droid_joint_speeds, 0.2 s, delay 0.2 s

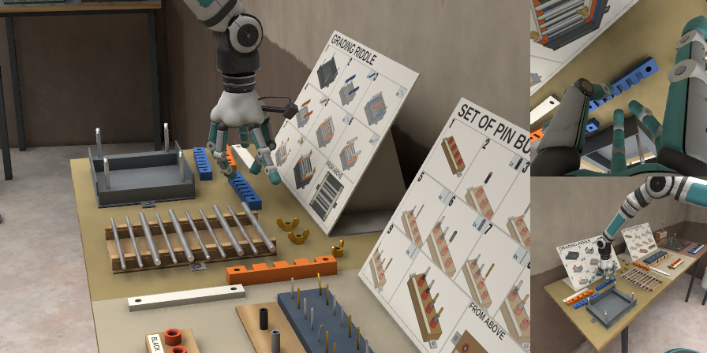R joints -7 66 73 0 41 -166, 689 83 55, 0 0 -100, -99 11 0, 34, tips 0 -25 147, 111 -36 131, 14 20 146, -14 20 146, -111 -36 131. Torso joints 861. Base. Camera 173 -1369 578, 34 88 -33, 93 -37 -1

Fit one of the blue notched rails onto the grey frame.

[-0.01, 0.14, -0.12, 0.00, -0.01, 0.01, 0.78, 0.000, 0.000, 0.000, 0.000, 0.000, 0.000, 0.000, 0.000, 0.000, 0.000, 0.000, 0.000, 0.000, 0.000, 0.000, 0.000, 0.000, 0.000, 0.00]
